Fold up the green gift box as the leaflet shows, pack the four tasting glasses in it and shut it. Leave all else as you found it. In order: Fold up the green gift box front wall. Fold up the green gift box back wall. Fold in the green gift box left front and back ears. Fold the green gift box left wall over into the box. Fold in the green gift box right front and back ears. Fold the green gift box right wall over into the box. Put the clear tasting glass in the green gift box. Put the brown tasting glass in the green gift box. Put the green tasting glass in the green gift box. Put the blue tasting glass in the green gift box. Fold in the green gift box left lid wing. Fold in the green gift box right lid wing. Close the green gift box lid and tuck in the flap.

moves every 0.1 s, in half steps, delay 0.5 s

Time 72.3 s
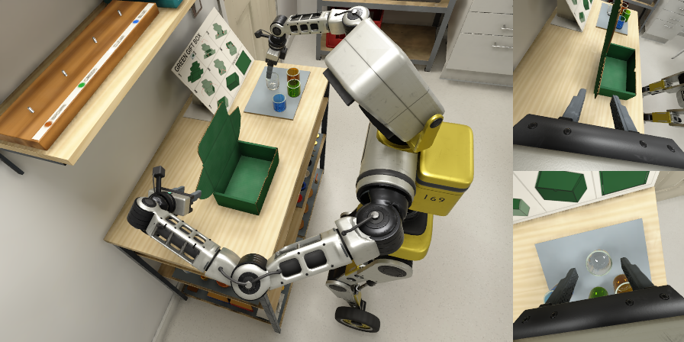C555 R484735540477597508534500594078e559667502 L420703377525571566594500465045e467687308

hold
R500502500
R500500500
R500492500
R500454500500500500493
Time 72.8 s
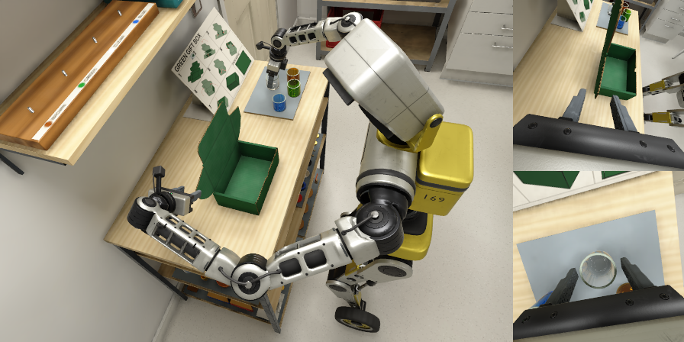C555 R484749540477597508534500594078e555672501 L420703377525571566594500466045e467687308

R500410497
R498388483
R493394460e527450500 L500500500
R486428425
R482464394
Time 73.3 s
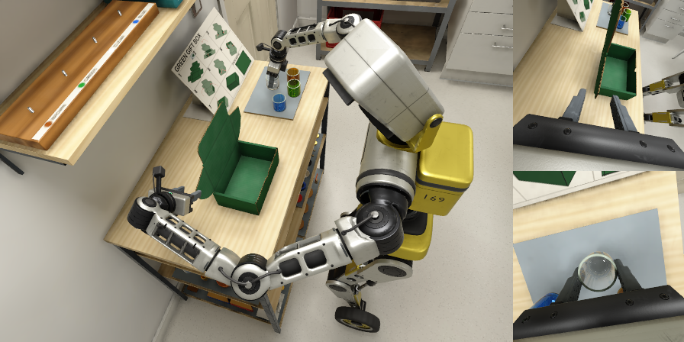C555 R484750540478597508534500594056e555672501 L420703377525571566594500466045e467687308

R480488380
R479496374
R479498374e482482494
R478498376e470476490
R480496377497502500500e460480487
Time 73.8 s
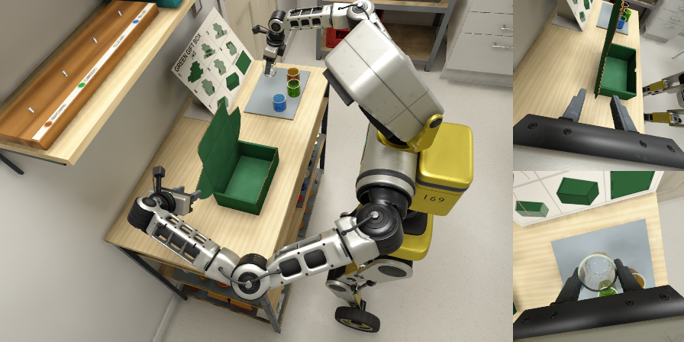C555 R482725530477597508534500594056e562661502 L420703378525571566594499466045e466687308

R480498377e452482484
R477498378e440482477
R472500377500500500500e430480470
R466502379e420482460
R458504383e413486450
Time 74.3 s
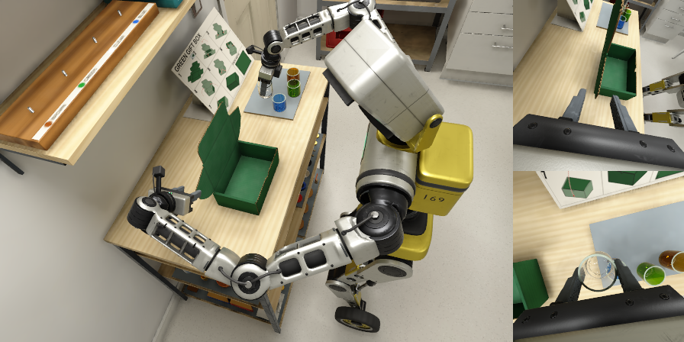C555 R477723496477597509534499594056e559657500 L420703378525571566594500466045e466687308

R450506387e410492440
R443508390e410498430
R441510388e414500421
R441508388499502502500
R443506390
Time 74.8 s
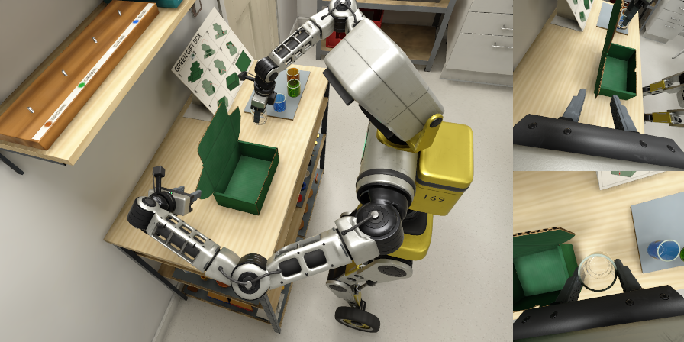C555 R471723466478597509535500594056e542651493 L420703378525571566594500466045e467687308

R445508394
R453506412
R465504434e468510433
R481502466
hold
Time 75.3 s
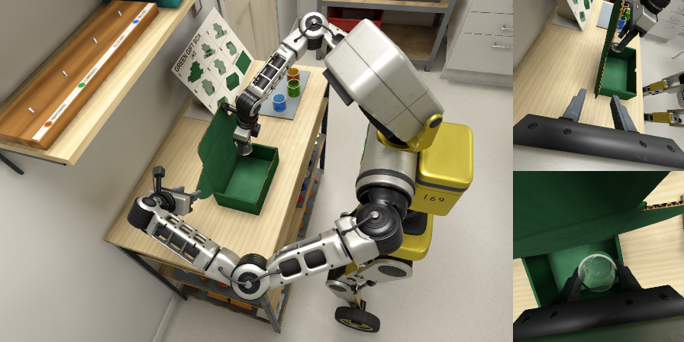C555 R454726431478597509536500593056e518651472 L420703378525571566594500466045e467687308

R499500502
hold
R500504500
R498530499500498500500
R497560498
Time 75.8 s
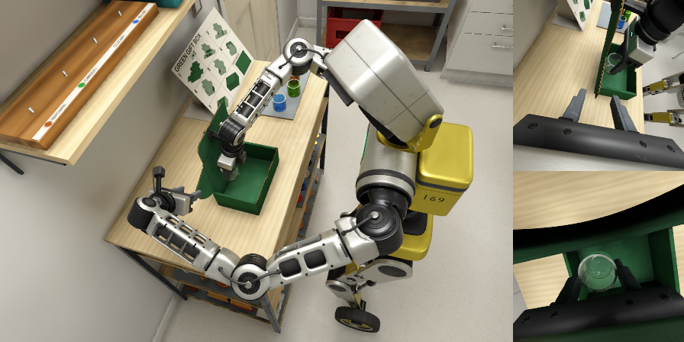C555 R443727409478597509536500593056e506655453 L420704377525571566594500466045e466687308

R498574499500498500500
R500574500
R501564498e494530491
R501552498
R500534500
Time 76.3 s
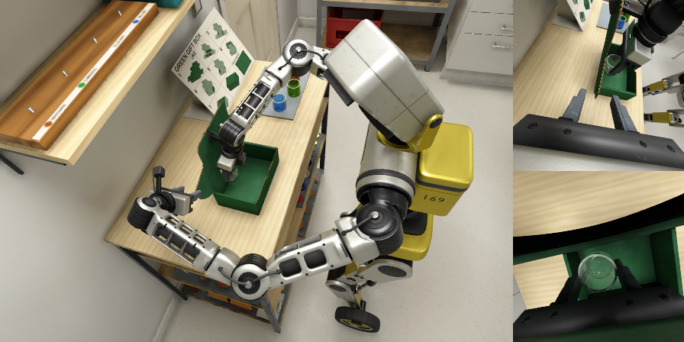C555 R443730409477597508535500593056e506657453 L420703377525571566594500466045e466687308

R500522500500500500516
R499510502
hold
hold
hold
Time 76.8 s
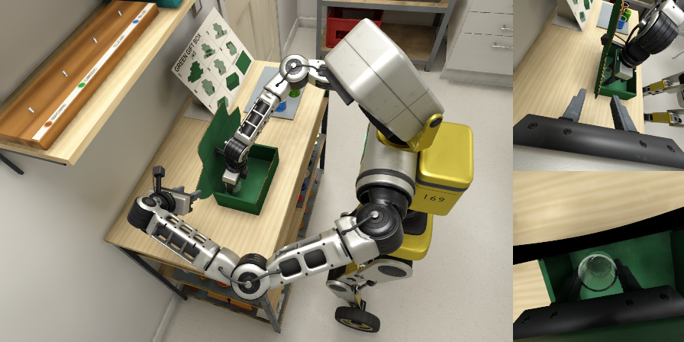C555 R443749409477597508535500594056e504667450 L420703378525571566594500466045e467687308

hold
R500442500
R504390505500500500503
R518392536500504500500e525428544
R536424569500510500500e538436563
R548458599501514498500
R558484613501516498500
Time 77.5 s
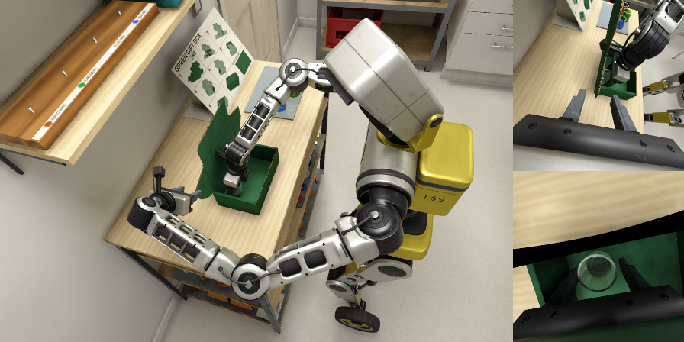C555 R443752409477597508535500594072e503669450 L420703378525571566594500466045e467687308

R560494617500518500500
R560496620498518499500e576488585
R560496620500516497500e581488576
R560496617501516498500e584496568
R560496617501516498500e589502562
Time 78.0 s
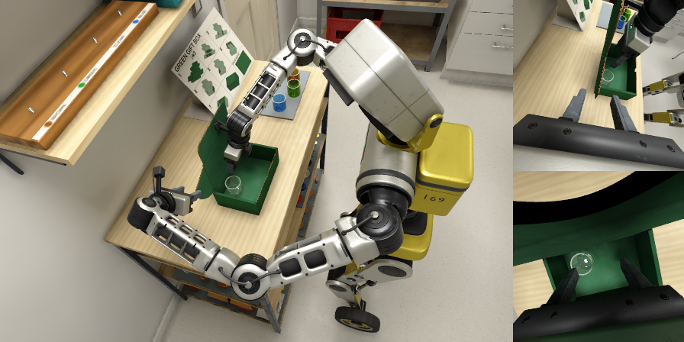C555 R450729423478597510540500591075e512654464 L420703377525571566594500466045e467687308

R560498617501516498503e589508554
R557502618500516500500
R555508616500516500500e590534543
R554512618501516498500
R553514620501514498500
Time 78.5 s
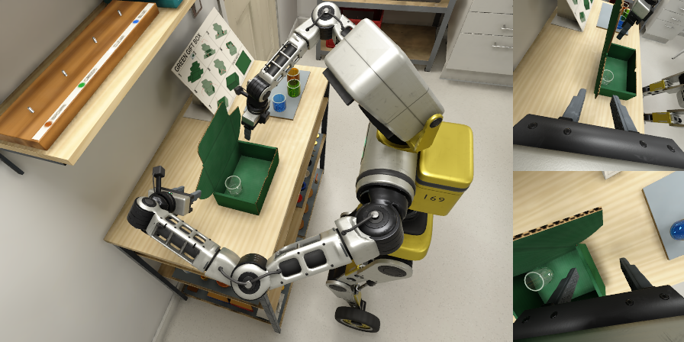C555 R466728455479597513555500584075e533651487 L420703378525571566594500466045e467687308

R553514620500514500500
R554514618500516500500
R554514618501516498500
R554514618501514498500
R554514618502514501500
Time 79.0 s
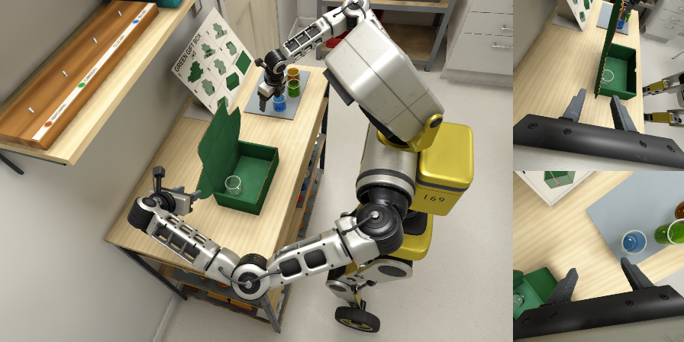C555 R482729488482597515567501575078e558657500 L420703378525571566594499466045e467687308

R552512614502514501500
R545510596501512498500
R532508574501510498500
R517504540
hold
